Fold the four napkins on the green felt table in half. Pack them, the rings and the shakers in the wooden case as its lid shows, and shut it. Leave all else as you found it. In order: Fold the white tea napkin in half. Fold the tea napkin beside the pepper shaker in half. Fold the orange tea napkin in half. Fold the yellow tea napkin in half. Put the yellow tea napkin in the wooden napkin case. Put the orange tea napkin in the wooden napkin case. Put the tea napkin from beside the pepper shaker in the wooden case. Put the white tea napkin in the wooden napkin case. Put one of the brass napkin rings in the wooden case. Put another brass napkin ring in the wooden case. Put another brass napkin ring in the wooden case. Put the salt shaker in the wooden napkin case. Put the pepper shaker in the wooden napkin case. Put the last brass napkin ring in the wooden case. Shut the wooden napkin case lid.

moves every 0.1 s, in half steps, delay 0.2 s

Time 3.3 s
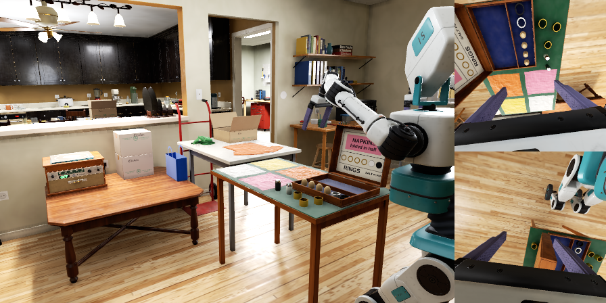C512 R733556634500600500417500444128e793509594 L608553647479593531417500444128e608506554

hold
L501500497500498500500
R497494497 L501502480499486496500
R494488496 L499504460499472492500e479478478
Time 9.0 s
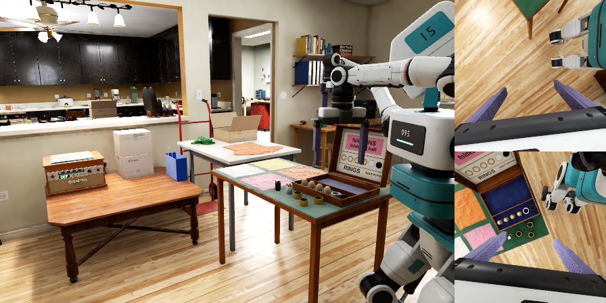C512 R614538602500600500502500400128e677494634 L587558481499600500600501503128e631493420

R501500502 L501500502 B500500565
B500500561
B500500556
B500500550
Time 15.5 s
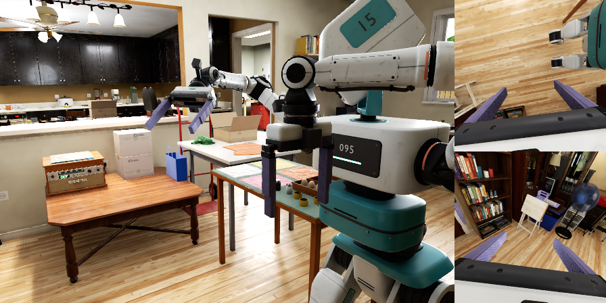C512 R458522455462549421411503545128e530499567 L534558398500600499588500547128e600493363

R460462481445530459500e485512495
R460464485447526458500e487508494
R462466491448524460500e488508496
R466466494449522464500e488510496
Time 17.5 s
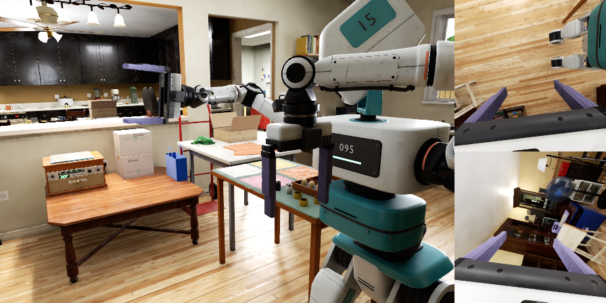C512 R434499451440493420491600498128e521506563 L534558398500600499588500547128e600493363

R499500503
R497498510
R495498519497504499500
R491496527496506495500
R490494534493506494500
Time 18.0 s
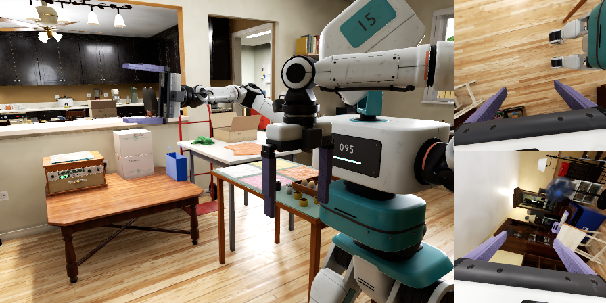C512 R433499452439493421491600498128e521506564 L534558398500600499588500547128e600493363

R486494546493506492500
R483496556490508491500
R483496560487508490500
R484498564487508488500
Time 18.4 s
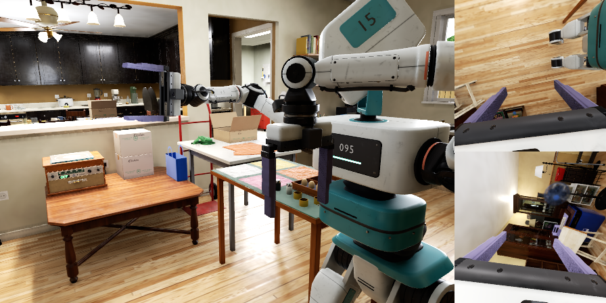C512 R430498461435492424496600493128e524506567 L534558398500600500588500547128e600493363

R485500572483508485500
R487502576481508484500
R487506576478508483500
R490510573476508482500
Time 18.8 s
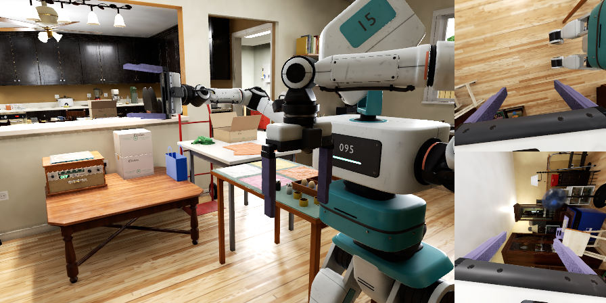C512 R427498476430490429505598482128e528510574 L534558398500600500588500547128e600493363

R493514569473506480500
R497518563470502479500
R498524556468498478500
R500526545465496477500
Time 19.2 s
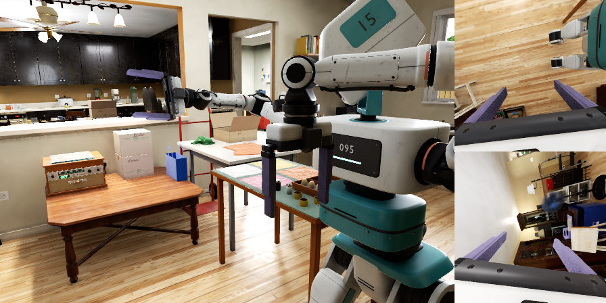C512 R425500492425488435518591463128e534517581 L534558398500600500588500547128e600493363

R505526528463492476500
R509526512461490477500e499566513
R513526495459486477500e491572505
R517522478457480478500e489560500
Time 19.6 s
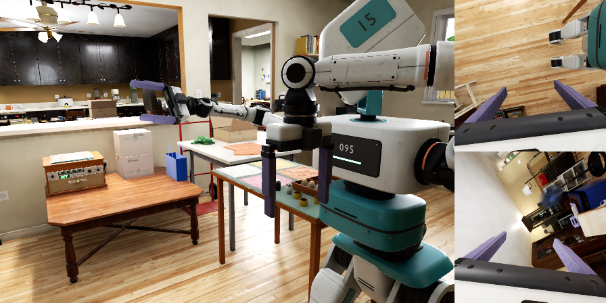C512 R426506500426483435535573441128e536530587 L534558398500600500588500547128e600493363

R520516462457476478500e482554492
R527510442449470475500e472562483
R528508423446468472500e462574474
R522504412452470471500e454564464
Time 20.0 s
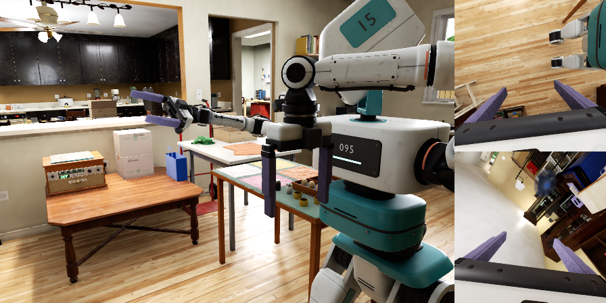C512 R429510496431477432552550430128e534541587 L534558398500600499588500547128e600493363

R514504413468476474500
R505512414483482472500
R500528406495484470500
R499542397506486470500e449504447
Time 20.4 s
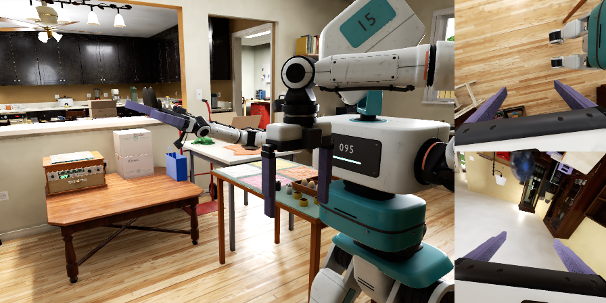C512 R433511477439469427573514433128e525554579 L534558398500600499588500547128e600493363

R507554392518488469500
R524566385530484471500
R542566387537480475500e454470443
R561568391543476479500e459462443
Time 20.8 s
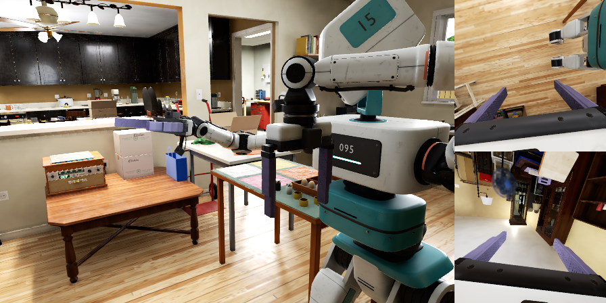C512 R434521454442489419581501442128e514556568 L534558398500600499588500547128e600493363

R578566401549474483500e463456444
R591564415551470487500e468448446
R599562434553468492500e475444447 Le500500500
R600558455554466496500e481442452
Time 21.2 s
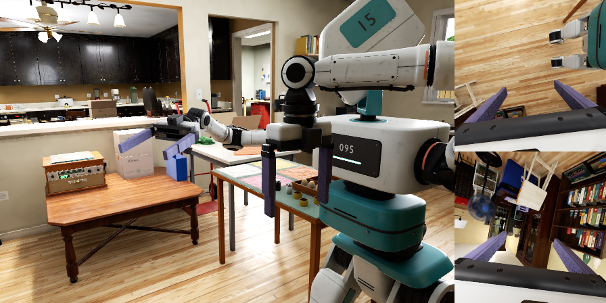C512 R449536431459525412591506459128e505549555 L534558398500600499588500547128e600493363

R601554474555466498500e486438454
R598548492553466499500e493432455
R590542510552468501500e499432460
R580534525550470502500e504434462
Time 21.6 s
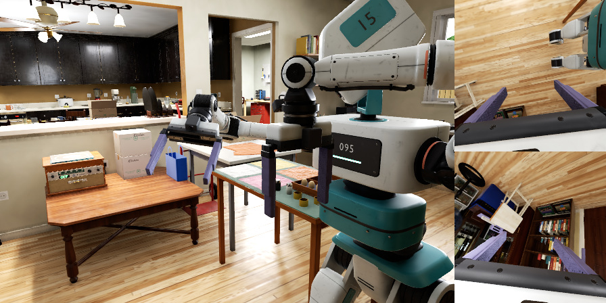C512 R471548422481560422598515488128e500536544 L534558398500600499588500547128e600492363

R572526536548472503500e508436465
R563520546546474503500e513436467
R556514549544476502500e516440470
R548506552541478501500e517446472
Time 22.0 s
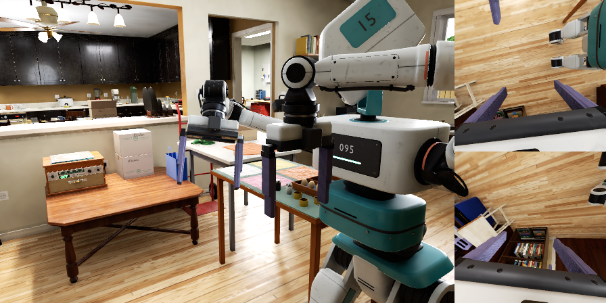C512 R488556428495585447597516516128e501521536 L534558398500600499588500547128e600493363

R540500553537482503500e518450476
R533496552535484501500e520454479
R530494549530486501500e519460482
R524490544526490501500e518464486
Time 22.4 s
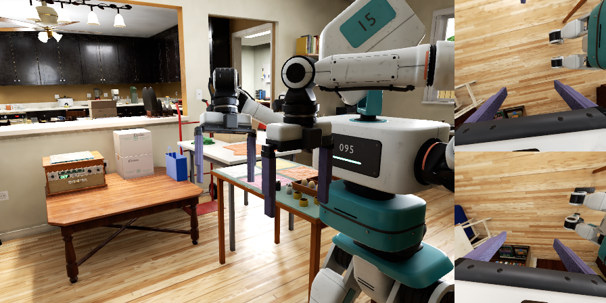C512 R498557440499597474593511535128e505509531 L534558398500600499588500547128e600493363

R520490540523492499500e517470489
R515490533519492499500e515476490
R512492525515494501500e512480493
R509494518511496500500e509486495
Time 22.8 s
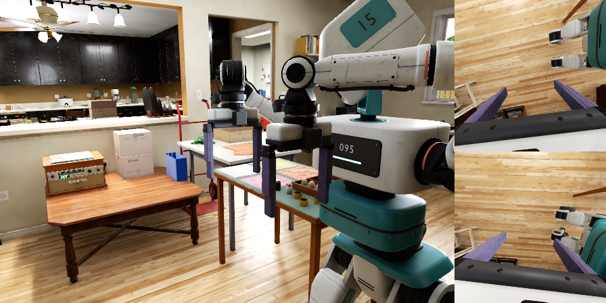C512 R503554449500600493590503544128e509501528 L534558398500600499588500547128e600493363

R506496510506498500500e505492496
R502498506
hold
hold
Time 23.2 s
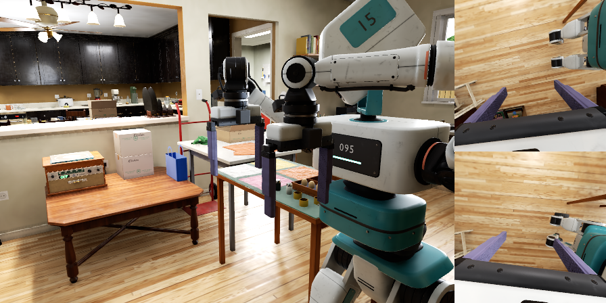C512 R505553453500600500589500546128e511498527 L534558398500600499588500547128e600492363

hold
B501500498
B504500493
B510500486
B515500478
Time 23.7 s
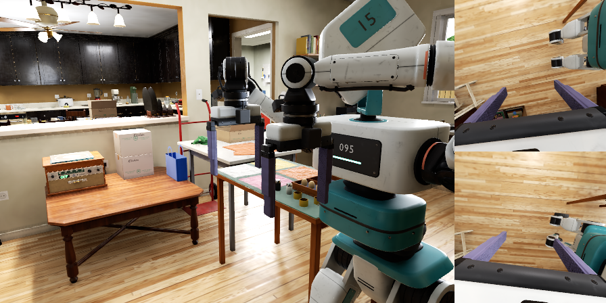C512 R505553453500600500589500546128e511498527 L533558398500600499589500546128e600492363

B520499471
L498500501 B525499465
R499500503 B529499458
L498502501 B533499452
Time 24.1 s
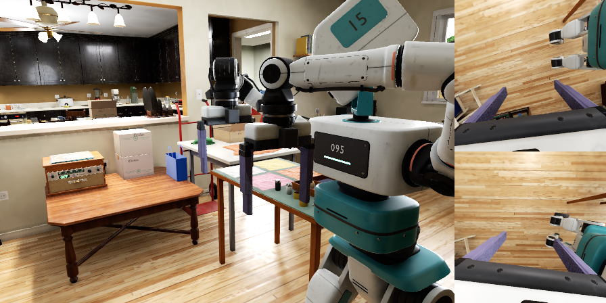C512 R497553458500600500592500539128e510498531 L522558401500600499592500540128e588492361

B537498446
B541498441
B544497436
L498500501 B547497432
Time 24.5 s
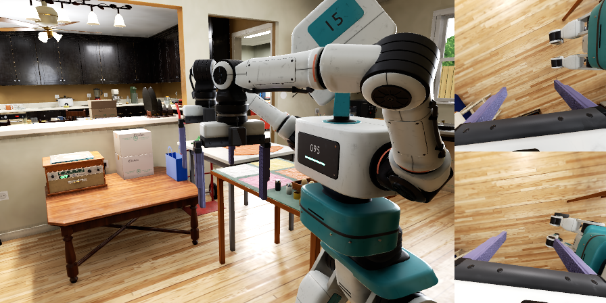C512 R482553470500600500597500525128e506498540 L498558410500600500597500525128e559492360

B549497428
B552497425
B554496422
R499500503 B555496420
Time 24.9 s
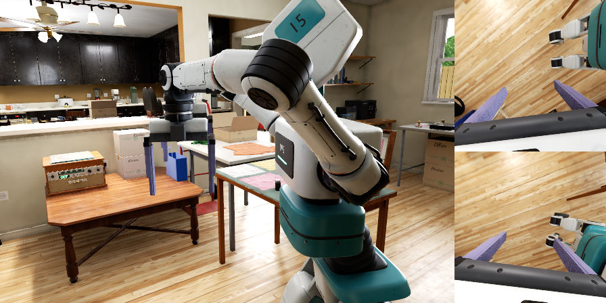C512 R465553490500600500600500503128e503498553 L467558428500600500600500504128e517492367

B556496419
L501500502 B557495418
B557495417
B557496417
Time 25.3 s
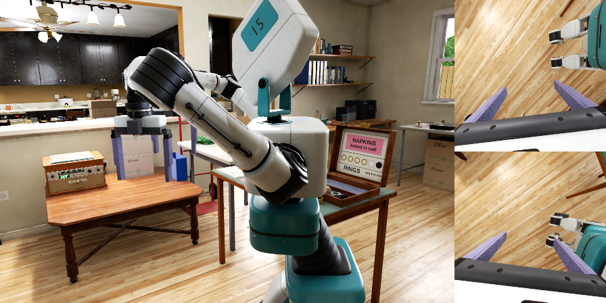C512 R451553518500600500598500479128e503498569 L438558457500600500598500479128e472492385

B556496419
B555496421
B553496423
B551496425
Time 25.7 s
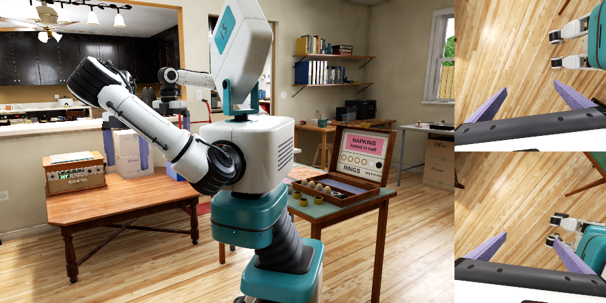C512 R443553549500600500589500455128e507498585 L416558493500600500590500455128e430492415

R502500499 B549497429
B546497433
B543497437
B539498442
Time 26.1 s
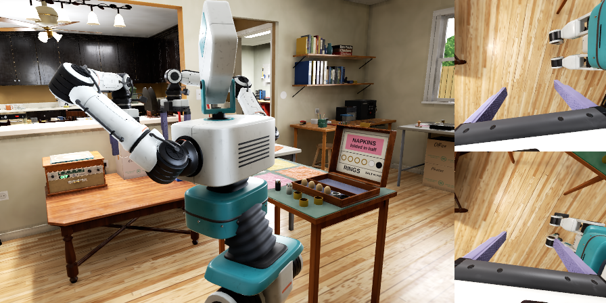C512 R444553577500600500577500436128e514498598 L404558529500600500577500436128e400492450

R500500500 B536499448
B532499454
L499500498 B528499460
B523499466
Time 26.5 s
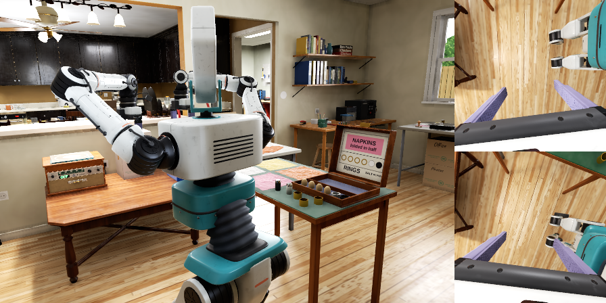C512 R449553598500600500565500424128e522498607 L401558557499600500565500424128e383492482

L501498497 B518499473
R499498498 B514500480
B509500487
R497500499 L497500499 B504500494
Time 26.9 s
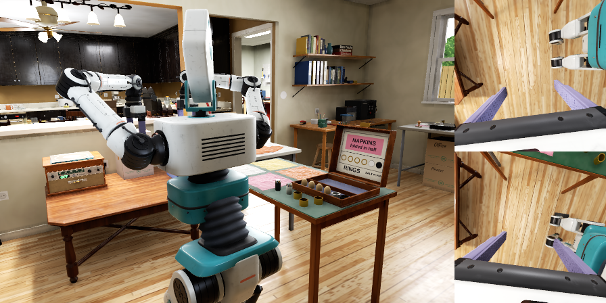C512 R453553609500600500557500418128e527498612 L402558573499600500557500418128e376492502

R499500498 B504500499
B511500501
B521500500
B531500500
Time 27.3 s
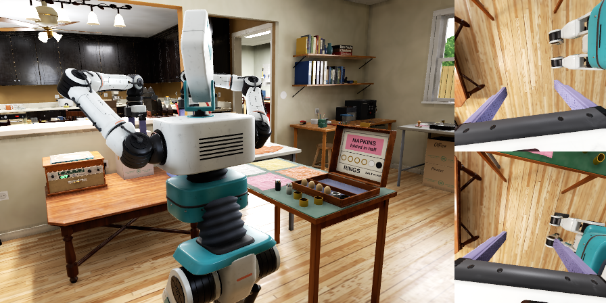C512 R453553611500600500556500417128e528498613 L402558576499600500556501417128e374493507

B540500499
B547500499
B553500499
B559500500
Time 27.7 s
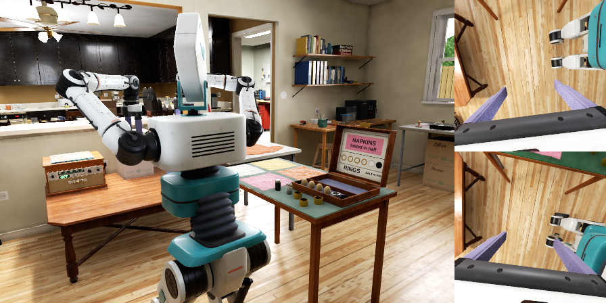C512 R445553624500600500556500417128e521498623 L393558589499600500556501417128e367493517

B563500500
B566500499
B568500499
B568500499
